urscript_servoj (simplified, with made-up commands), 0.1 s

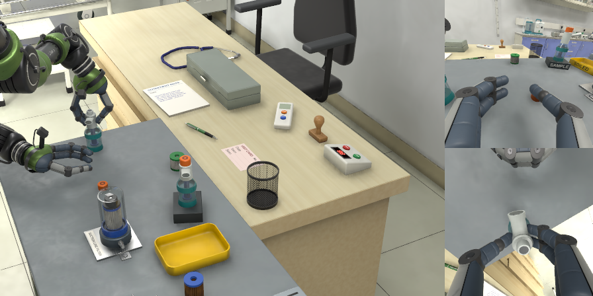R joints -48 26 56 -36 -83 -87, 476 143 96, -6 4 -100, -77 64 7, 18, tips 0 -16 142, 12 18 145, -12 20 145. L joints -12 -18 67 105 -60 -35, 385 18 56, 85 -49 -21, -50 -87 0, 35, tips 0 27 146, 12 -25 146, -12 -25 146. Torso joints 782. Camera -187 -1314 976, 51 67 -53, 79 -61 -1
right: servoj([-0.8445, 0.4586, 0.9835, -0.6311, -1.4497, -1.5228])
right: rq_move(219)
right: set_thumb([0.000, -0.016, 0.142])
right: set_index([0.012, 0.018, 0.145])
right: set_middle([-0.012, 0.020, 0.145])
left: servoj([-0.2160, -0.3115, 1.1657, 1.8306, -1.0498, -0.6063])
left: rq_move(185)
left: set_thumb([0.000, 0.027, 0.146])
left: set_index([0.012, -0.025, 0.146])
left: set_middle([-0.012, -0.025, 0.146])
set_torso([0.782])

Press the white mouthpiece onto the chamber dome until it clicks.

right: servoj([-0.8479, 0.4481, 1.0251, -0.6335, -1.4806, -1.5389])
right: rq_move(249)
right: set_thumb([0.000, 0.015, 0.125])
right: set_index([0.012, -0.011, 0.132])
right: set_middle([-0.012, -0.007, 0.134])
left: servoj([-0.2167, -0.3138, 1.1709, 1.8297, -1.0485, -0.6034])
left: set_index([0.012, -0.025, 0.147])
left: set_middle([-0.012, -0.025, 0.147])
